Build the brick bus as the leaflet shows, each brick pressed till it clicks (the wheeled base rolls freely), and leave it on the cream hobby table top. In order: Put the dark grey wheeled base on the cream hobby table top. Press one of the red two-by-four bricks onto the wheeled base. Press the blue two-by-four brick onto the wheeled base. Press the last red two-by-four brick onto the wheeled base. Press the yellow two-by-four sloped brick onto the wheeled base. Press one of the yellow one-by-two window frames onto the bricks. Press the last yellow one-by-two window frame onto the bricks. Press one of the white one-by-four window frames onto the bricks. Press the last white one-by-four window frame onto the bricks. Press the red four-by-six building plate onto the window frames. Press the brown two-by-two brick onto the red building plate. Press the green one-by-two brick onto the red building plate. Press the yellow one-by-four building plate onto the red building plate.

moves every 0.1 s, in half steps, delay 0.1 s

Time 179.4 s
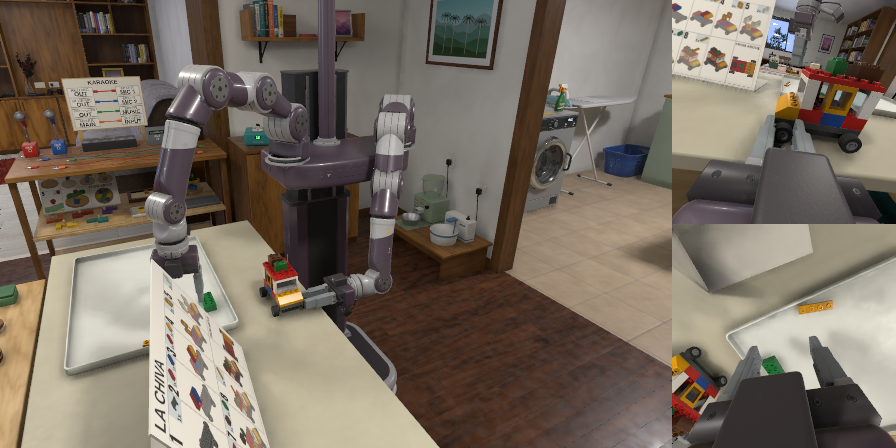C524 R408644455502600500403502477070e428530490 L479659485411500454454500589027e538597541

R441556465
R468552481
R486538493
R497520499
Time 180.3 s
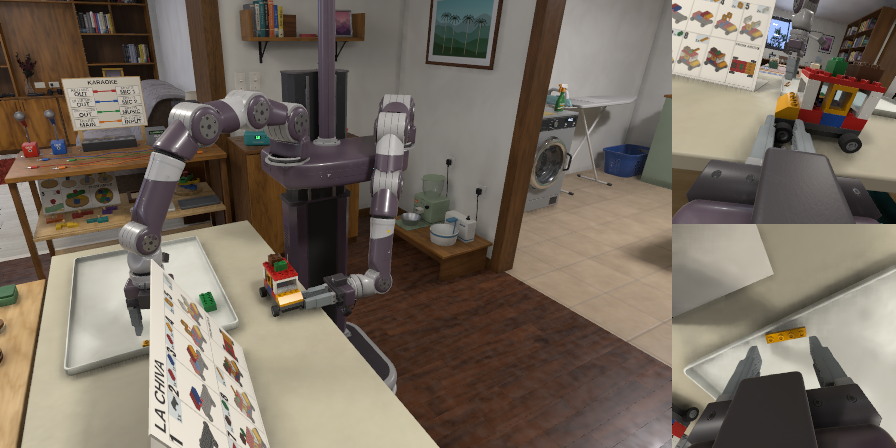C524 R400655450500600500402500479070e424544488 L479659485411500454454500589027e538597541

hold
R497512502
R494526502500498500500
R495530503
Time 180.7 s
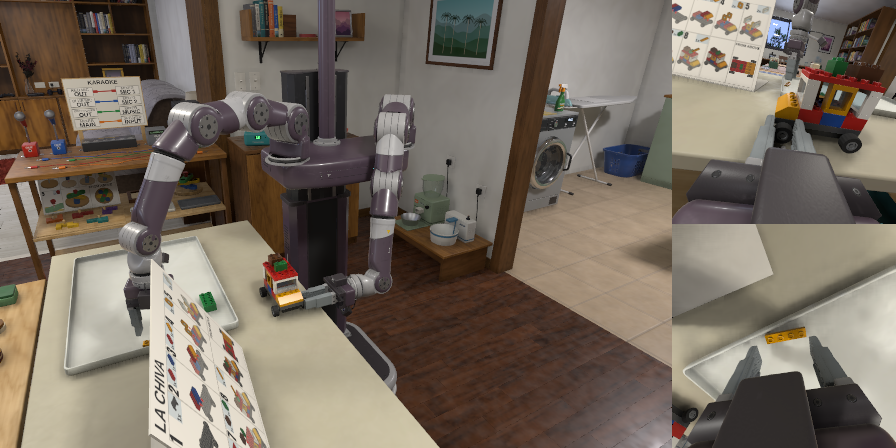C524 R399657450500600500402500479070e423547487 L479659485411500454454500589027e538597541

R498524501
R501516502
R501506502
hold
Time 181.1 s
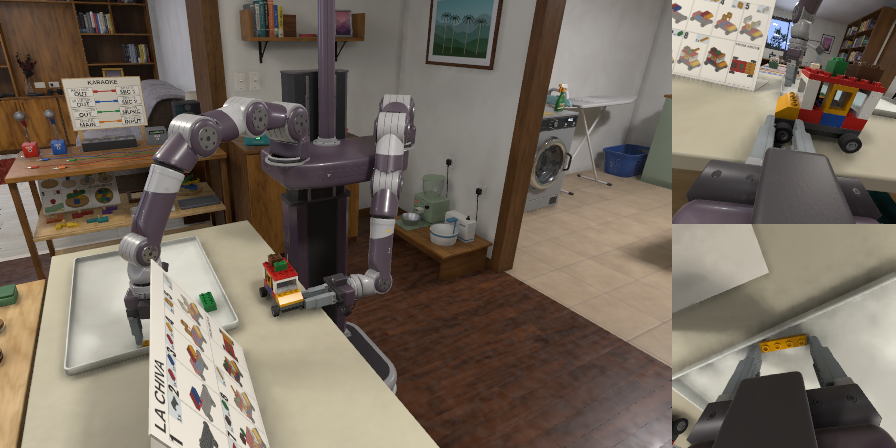C524 R399662450500600500402500478070e423551487 L479659485411500454454500589027e538597541

R501498502500500500460
R501498502500500500460
R501498502500500500460
R499498503497500499490
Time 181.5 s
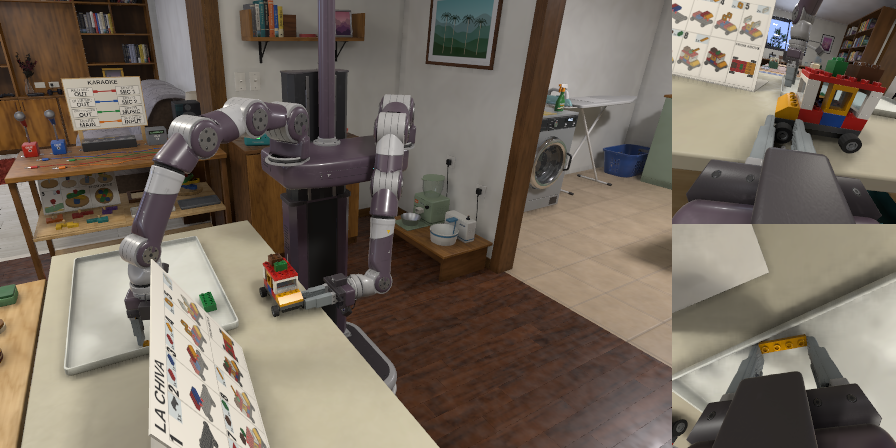C524 R399662450500600500402500478063e423551487 L479659485411500454454500589027e538597541

R499498503497500499490
R501498502500500500490
hold
hold
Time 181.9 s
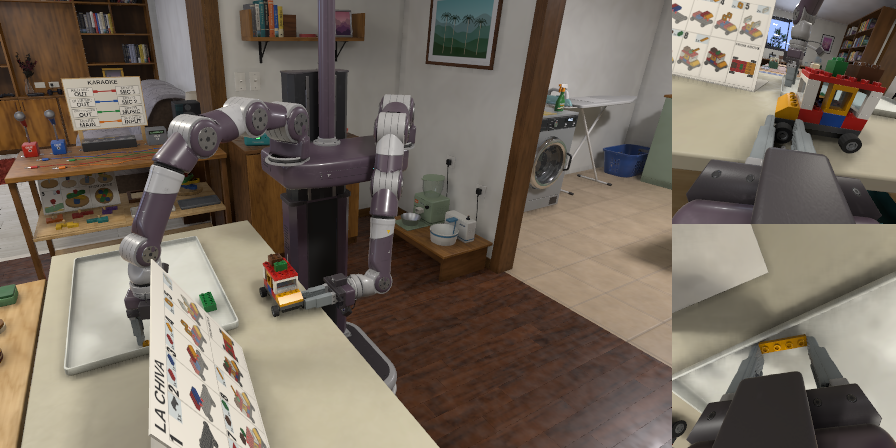C524 R399662450500600500402500478063e423551487 L479659485411500454454500589027e538597541

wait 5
R499498503
hold
hold
hold
R499478503
R502454503
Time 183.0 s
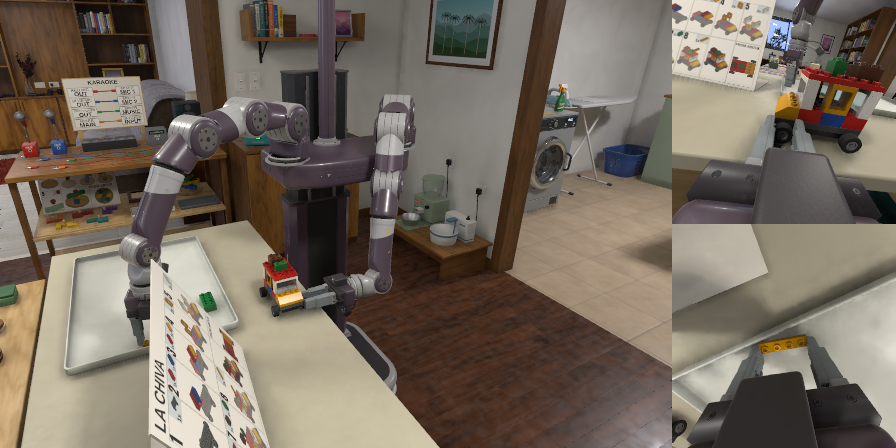C524 R399662450500600500402500478063e423551487 L479659485411500454454500589027e538597541

R509426506500498500500
R524412515
R557418534502496499500
R589436554502492499500
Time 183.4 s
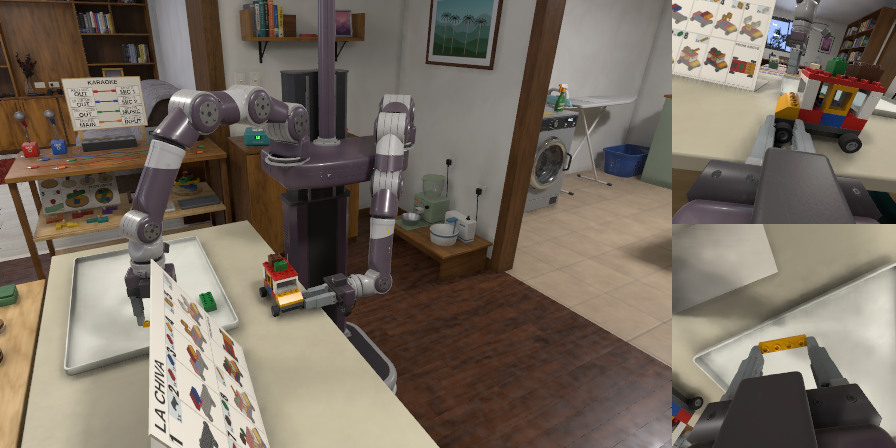C524 R402647451499600499403499477063e424538489 L479659485411500454454500589027e538597541

R608448565502488499500
R613452568502486499500
R614456570503486498500
R614458570502486496500
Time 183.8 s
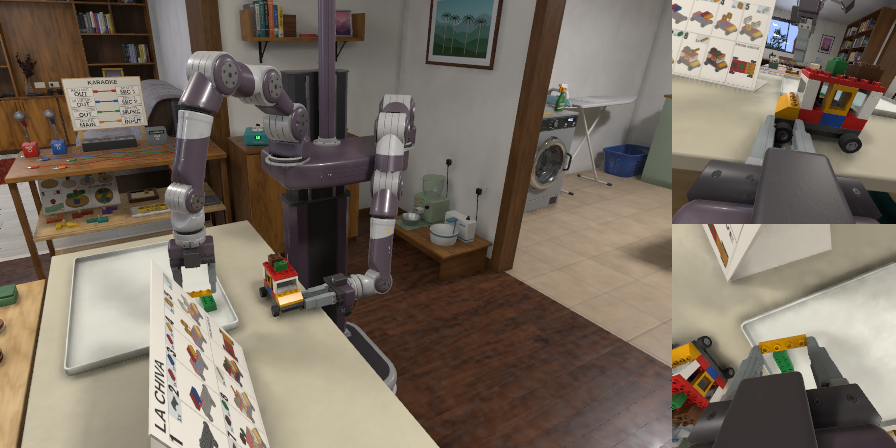C524 R426635466499600499405499468063e439515493 L479659485411500454454500589027e538597541

R614462570501486497500
R616468569502486499500
R617476571502486499500
R616486569501488497500
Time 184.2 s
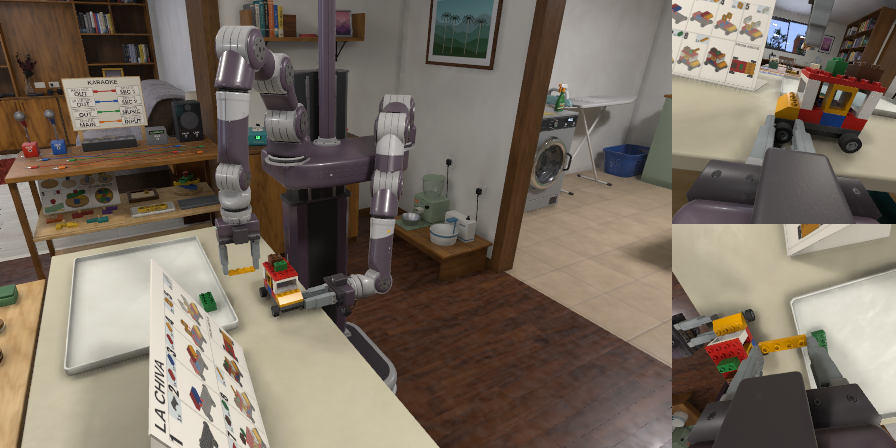C524 R450629480499600499409499459063e454504498 L479659485411500454454500589027e538598541

R602504562501492497500
R582520551502494499500
R550530531
R525530512502498499500
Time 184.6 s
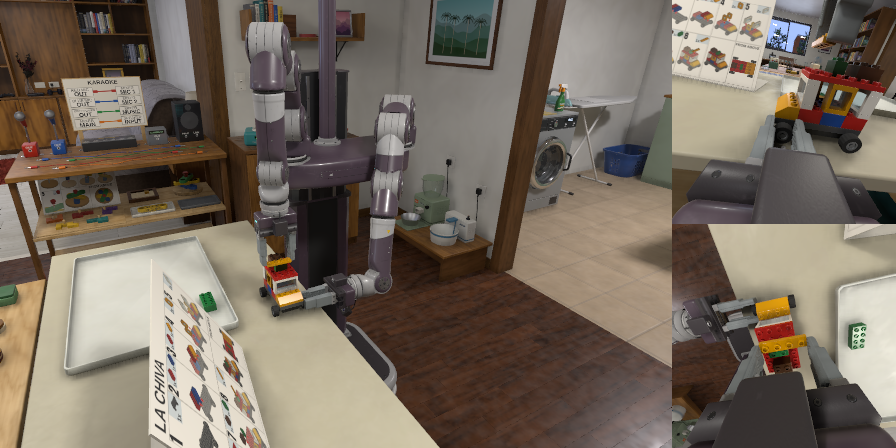C524 R466633490499600499411499455063e467506497 L479659485411500454454500589027e538597541

R508518504
Re499510527
Re499504527
Re501504526
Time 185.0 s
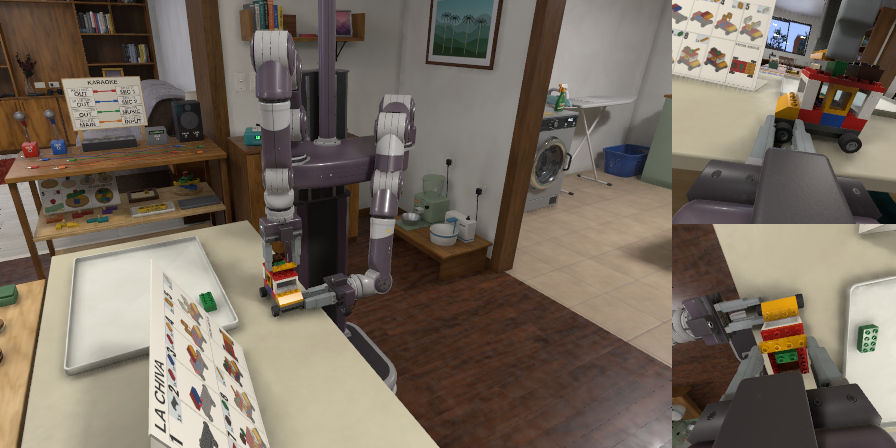C524 R467635490500600500411500455063e467508497 L479659485411500454454500589027e538598541

Re501504526
Re501504526
Re501504526
Re501504526
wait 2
R503504498
R507510493
R506514491
R504512492
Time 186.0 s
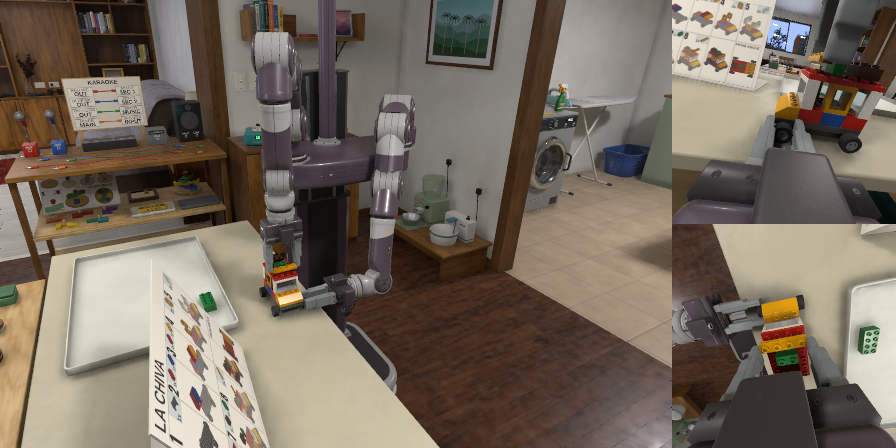C524 R468637489500600500411500455063e468510495 L479659485411500454454500589027e538597541

R502508496
R502504499
R500502500
R497500502
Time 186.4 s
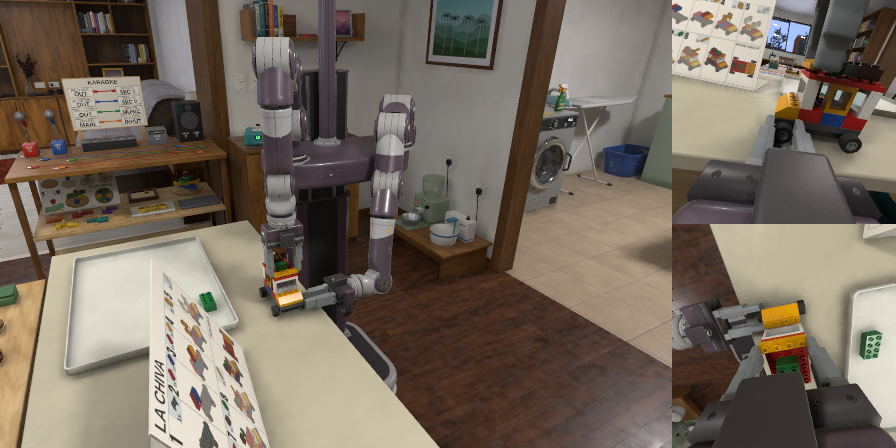C524 R468638488500600500411500455063e468512494 L479659485411499454454500589027e538598541

R496500505
R498500508
R503500508
R504500507
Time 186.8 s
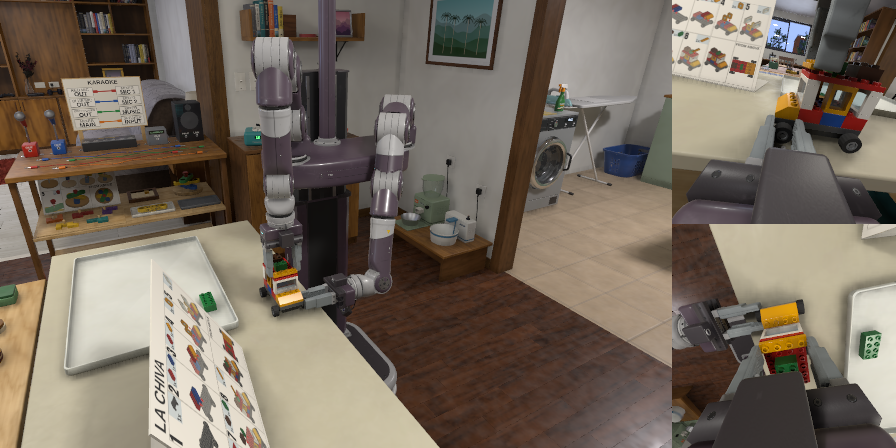C524 R468638488500600500411500455063e468512494 L479659485411499454454500589027e538598541

R505500504
R506500501
R504500499
R502502499
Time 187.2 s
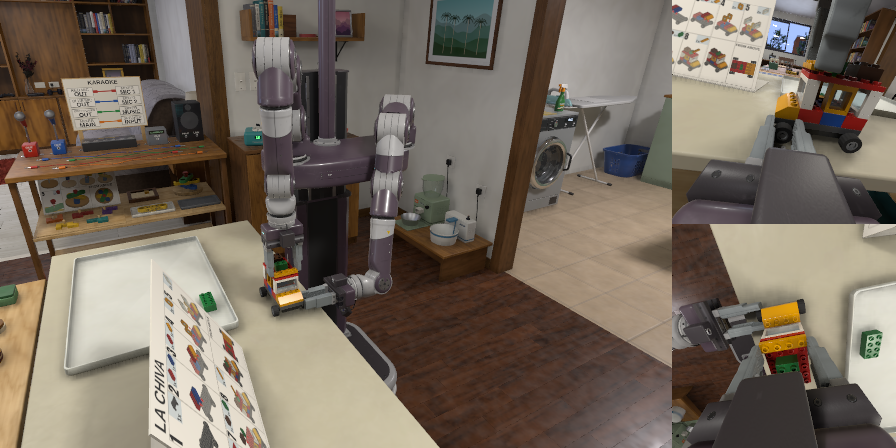C524 R469638488500600500411500455063e468511494 L479659485411499454454500589027e538598541

R499506503
R499508506
R501510504
R502512503
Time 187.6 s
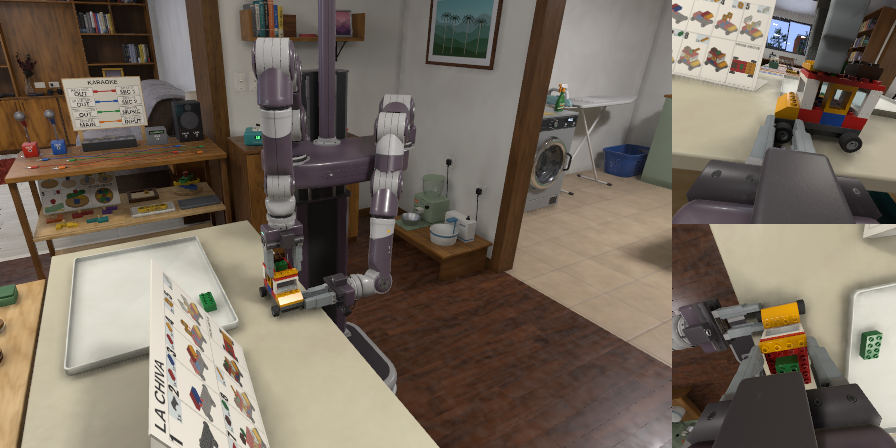C524 R468639488500600500411500455063e468512494 L479659485411500454454500589027e538597541

hold
hold
R501502502
R501498502500500500513 L501500502500500500523
